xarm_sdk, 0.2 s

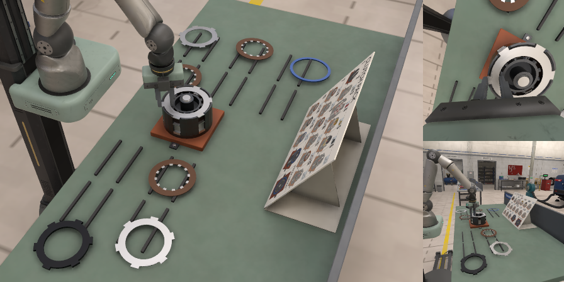R 417 -29 105, 0 0 -100, 87 49 0, 25. Base. Camera 1011 -1057 1178, -28 63 -73, 92 39 -1
arm.set_servo_cartesian([417.2, -29.0, 105.3, -179.9, -0.1, 119.5])
arm.set_gripper_position(189)
base.move(0.0, 0.0, 0.0)

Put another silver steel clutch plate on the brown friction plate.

arm.set_servo_cartesian([417.1, -29.0, 104.9, -179.9, -0.2, 119.5])
arm.set_gripper_position(305)
